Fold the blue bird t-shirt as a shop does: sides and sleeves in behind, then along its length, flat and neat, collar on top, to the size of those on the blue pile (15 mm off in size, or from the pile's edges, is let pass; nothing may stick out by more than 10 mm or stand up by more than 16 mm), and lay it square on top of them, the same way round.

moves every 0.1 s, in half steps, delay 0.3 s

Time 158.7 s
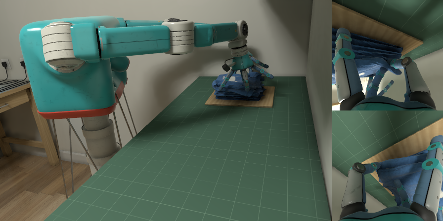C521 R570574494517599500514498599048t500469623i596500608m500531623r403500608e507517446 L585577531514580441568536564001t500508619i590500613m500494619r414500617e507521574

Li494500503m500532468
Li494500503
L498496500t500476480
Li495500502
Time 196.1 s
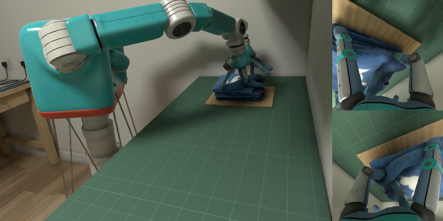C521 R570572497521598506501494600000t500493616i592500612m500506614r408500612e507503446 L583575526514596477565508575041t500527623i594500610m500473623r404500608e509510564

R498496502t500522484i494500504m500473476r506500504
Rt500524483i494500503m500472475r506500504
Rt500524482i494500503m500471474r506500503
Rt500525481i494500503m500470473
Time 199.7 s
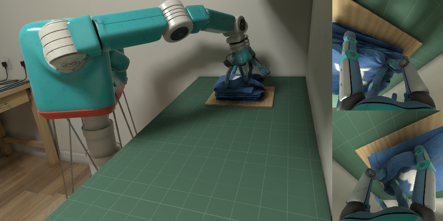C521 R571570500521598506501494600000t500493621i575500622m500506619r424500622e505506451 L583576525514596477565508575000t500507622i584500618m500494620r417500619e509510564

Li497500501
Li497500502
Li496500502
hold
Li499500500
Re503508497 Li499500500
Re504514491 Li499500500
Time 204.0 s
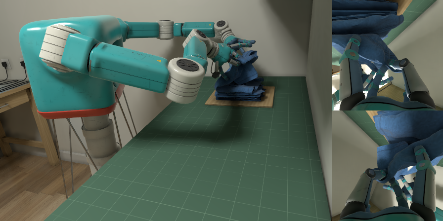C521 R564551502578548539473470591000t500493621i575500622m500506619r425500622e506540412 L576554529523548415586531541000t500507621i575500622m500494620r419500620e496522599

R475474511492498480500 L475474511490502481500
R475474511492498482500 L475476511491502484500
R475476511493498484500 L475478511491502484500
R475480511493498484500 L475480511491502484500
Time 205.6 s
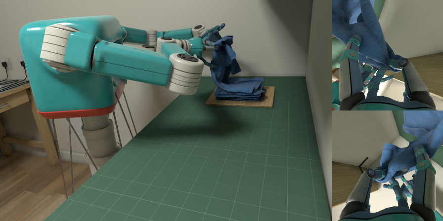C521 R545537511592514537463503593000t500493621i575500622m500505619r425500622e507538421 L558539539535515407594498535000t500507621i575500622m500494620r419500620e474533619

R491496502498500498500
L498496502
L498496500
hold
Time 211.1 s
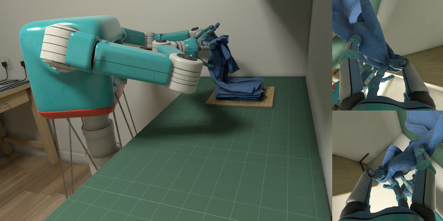C521 R542537513593510536463508593000t500493621i575500622m500505619r425500622e507538423 L554538540535510407594493534000t500507621i575500622m500494620r417500619e470536621

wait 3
R505498497 L502498498500498502500
R512500494500500502500 L509500496501498504500
R514502493 L512502492503500505500
R516504491500498502500 L514504491503500507500
R519506490 L516504491503500507500
R519506490498498502500e504492484 L516506491505500507500
R521508490 L516506491505500507500
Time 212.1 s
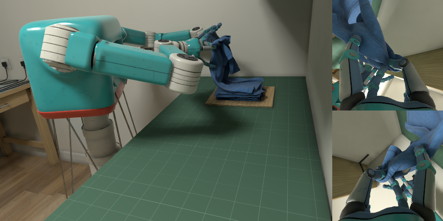C521 R544537512593511536463507593000t500493621i575500622m500505619r425500622e507538422 L556539539535512407594495535000t500507621i575500622m500494620r417500619e472535620

R521508490498498502500 L517506489504500509500
R521510488497498503500 L517506489504500509500
R523510487497498503500 L517506489505500507500
R523514489495498503500 L517508489505500507500
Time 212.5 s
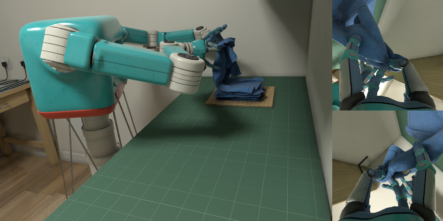C521 R549539510592512537462508592000t500493621i575500622m500505619r425500622e508537418 L560541537534516407594499535000t500507621i575500622m500494620r417500619e476534617

R523514489495500503500 L517510489504498509500e519484488
R525516489496500501500 L517508489504498509500e520486486
R523518489494498501500 L514508491505500507500e520492484
R521520490493498503500 L513510489505500507500
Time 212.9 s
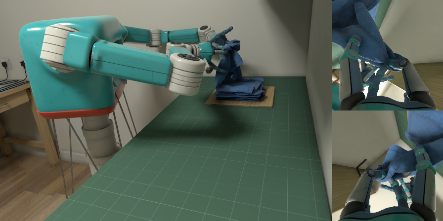C521 R553542508591515538460509591000t500493621i575500622m500505619r425500622e508537415 L564543535533521408594504534000t500507621i575500622m500494620r417500619e481532614

R521520490493498503500 L513510489504500509500
R519518490493498503500 L512510491504500509500
R516518491495498503500 L512508492503500507500
R512516494497498503500 L510508492503500507500
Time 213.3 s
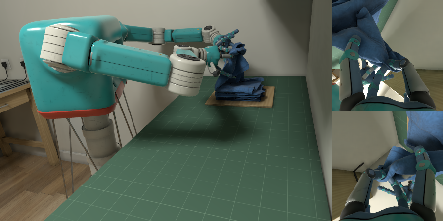C521 R559547505591518538459512591000t500493621i575500622m500505619r425500622e508536412 L568546533532526409593509535000t500507621i575500622m500494620r417500619e485530611

R510516494497498503500 L508508494505500507500
R506514493497498503500 L507506495505500507500
R504512493499498504500 L505506495505500507500
R504510493499500504500 L503506495503500507500
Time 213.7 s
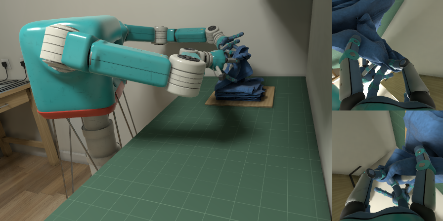C521 R564552503590522539458515589000t500493621i575500622m500505619r425500622e508537411 L571549530530530409593514535000t500507621i575500622m500494620r417500619e489529607

R503506495 L503504497503500507500
R500502498500500502500
hold
hold
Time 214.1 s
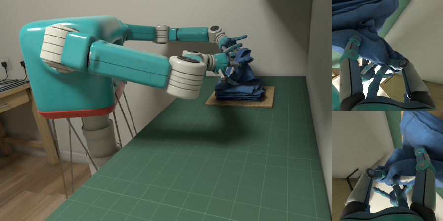C521 R565555502588525539456515589000t500493621i575500622m500505619r425500622e507537409 L573552529528534410592519535000t500507621i575500622m500494620r417500619e491528605

hold
hold
hold
hold
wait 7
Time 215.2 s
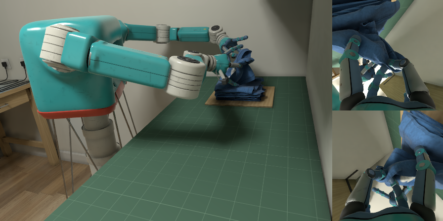C521 R565556501588526539456514589000t500493621i575500622m500505619r425500622e507537409 L573552529527536411591520536000t500507621i575500622m500494620r417500619e491527604

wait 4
R498498500
R498500500
R498504500
R498504500
R498504500
R498504500
R498504500
R498504500
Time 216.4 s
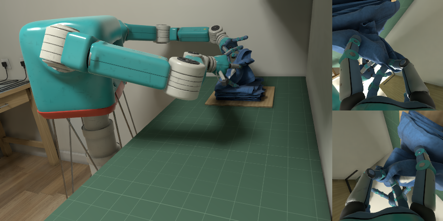C521 R565557501588526539456514589000t500493621i575500622m500505619r425500622e507538409 L573552529527536411591520536000t500507621i575500622m500494620r417500619e491527604

R498504500
R498504500
R498504500
R498504500
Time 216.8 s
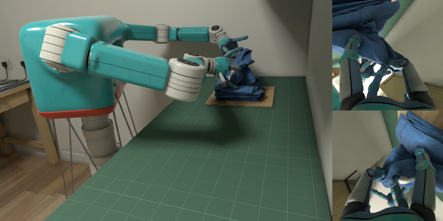C521 R565559501588526539456514589000t500493621i575500622m500505619r425500622e507539409 L573552529527536411591520536000t500507621i575500622m500494620r417500619e491527604

R498504500
R498504500
R500494500
hold
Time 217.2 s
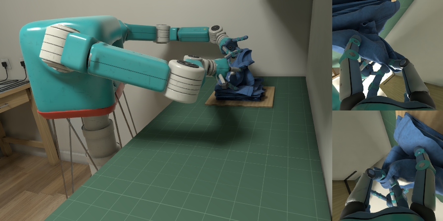C521 R565560501588526539456514589000t500493621i575500622m500505619r425500622e506540409 L573552529527536411591520536000t500507621i575500622m500494620r417500619e491527604

hold
R498498500
hold
hold
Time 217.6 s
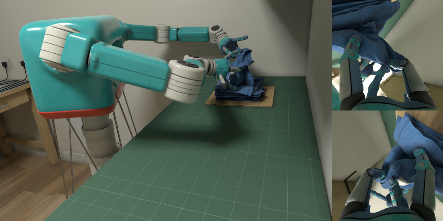C521 R565560501588526539456515589000t500493621i574500622m500505619r425500622e506540409 L573552529527536411591520536000t500507621i575500622m500494620r417500619e491527604

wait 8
R500496502 L500496502
R501496504 L499496504
R500496508 L499496504
R500496508 L501498504
R502496509 L501498506
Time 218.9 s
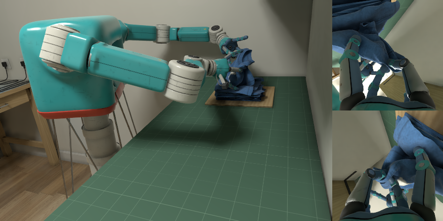C521 R566560502588526539456514589000t500493621i574500622m500505619r425500622e506540409 L573552529527536411591520536000t500507621i575500622m500494620r417500619e491527604

R502496509 L501496506
R502496511 L502496509
R502496511 L503496507
R502496509 L501498506
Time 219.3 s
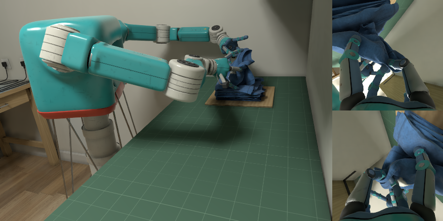C521 R566560503588526539456515589000t500493621i574500622m500505619r425500622e507540411 L573552530527536411591520536000t500507621i575500622m500494620r417500619e491527604

R502496509 L501498506
R502496509 L501498506
R502498509 L501496506
R502498509 L501496506
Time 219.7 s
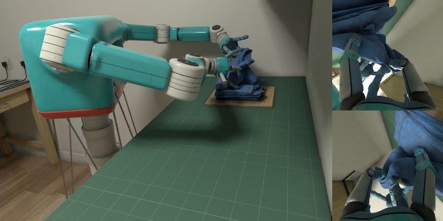C521 R567560505588526539456514589000t500493621i575500622m500505619r425500622e507540413 L574552532527536411591520536000t500507621i575500622m500494620r417500619e492527604

R502496509 L501496504
R501496506 L501496504
R501496504
hold
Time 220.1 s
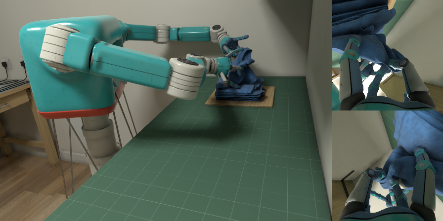C521 R568560507588526539456514589000t500493621i575500622m500505619r425500622e507540415 L575552534527536411591520536000t500507621i575500622m500494620r417500619e492527604

L498498502
hold
hold
hold
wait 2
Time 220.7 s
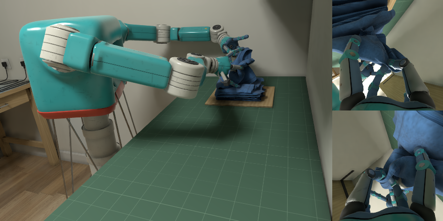C521 R568560508588526539456514589000t500493621i575500622m500505619r425500622e507539417 L575552534527536411591520536000t500507621i575500622m500494620r417500619e492527604

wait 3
R500498502 L500496502
R499498504498498500500
R501496506 L500496502
R501496506 L499496504
R500498508 L499496504
R501496506 L500496502
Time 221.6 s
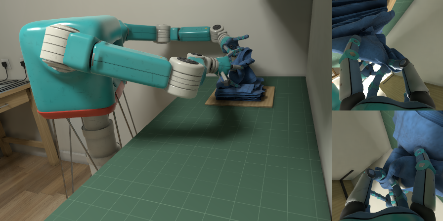C521 R569560509588526540456515588000t500493621i575500622m500505619r425500622e507539417 L575552535527536411591520536000t500507621i575500622m500494620r417500619e492527604

R501492506 L502496502
R503488507 L502496500
R503486505500498502500 L502494500500500502500
R504484501497498503500 L502492498502500502500
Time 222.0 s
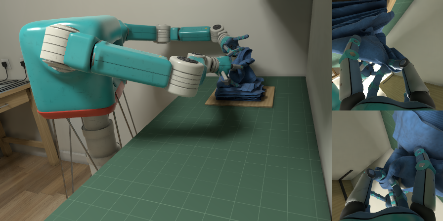C521 R569560510588526540456515588000t500493621i575500622m500505619r425500622e507539418 L576552535527536411591520536000t500507621i575500622m500494620r417500619e492527604

R504484499495500503500 L503492497
R504484499495500505500 L502494498502500500500
R504486499496498507500 L502494500504500501500
R507488497494498509500 L502494498
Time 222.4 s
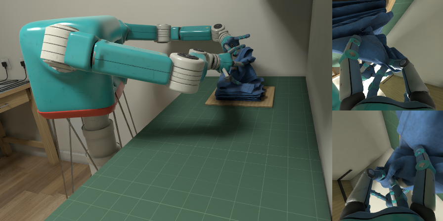C521 R570557511587528540455516588000t500493621i575500622m500505619r425500622e508537419 L577551535527536411591521536000t500507621i575500622m500494620r417500619e493527603

R505490497494500509500 L502494498502500498500
R504490499494500507500 L500494498502500498500
hold
R498494498 L498496500
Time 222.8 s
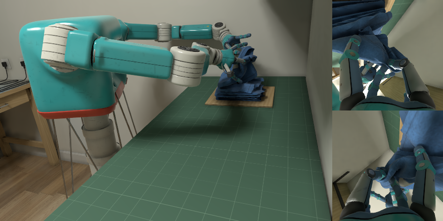C521 R572555511585535539453517587000t500493621i575500622m500505619r425500622e509532419 L578551535526538411591520536000t500507621i575500622m500494620r417500619e494526602

hold
hold
hold
hold
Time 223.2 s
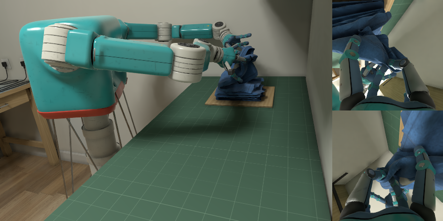C521 R572554510584538539452517586000t500493621i575500622m500505619r425500622e510530420 L578551535527539412591520536000t500507621i575500622m500494620r417500619e494525602

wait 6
R500498500500500502500
R500498500499500506500 L498496498
R502500500496500507500 L499496496502500498500
R502500498496500509500 L499498496
R502502498495500511500 L499498496502500500500
R503502497495500513500 L499500494502500500500
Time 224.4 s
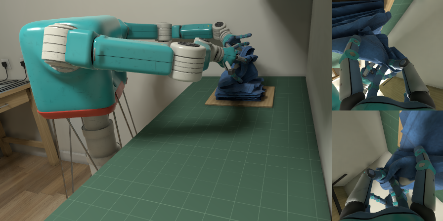C521 R573555510583541538452516586000t500493621i575500622m500505619r425500622e510530420 L578551534527539412591519536000t500507621i575500622m500494620r417500619e494525602

R503504497495500513500 L499498494502500498500
R503504495495500513500 L499498494504502499500
R503504497494500515500 L500498492504502499500
R503504497496500518500 L498500489502500498500
